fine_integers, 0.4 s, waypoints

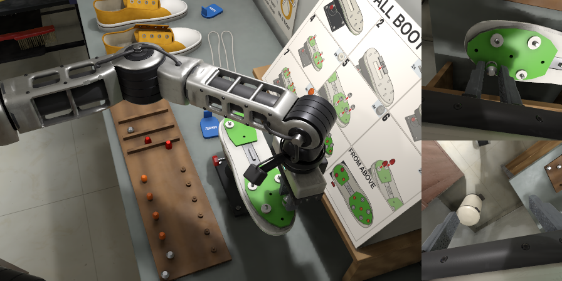R 321 -98 355, 0 0 -100, 0 100 0, 110. L 579 244 181, 0 1 -100, -34 94 1, 23. Base. Camera 474 -176 873, -5 61 -79, 100 9 0
32116,-9780,35526,22,31411,24,11000,57947,24416,18097,-5475,30929,81,2270,0,0,0

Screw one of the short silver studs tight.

32116,-9781,35522,22,31411,24,11000,57944,24350,18079,-19124,24935,-41,2270,-13,-6,2
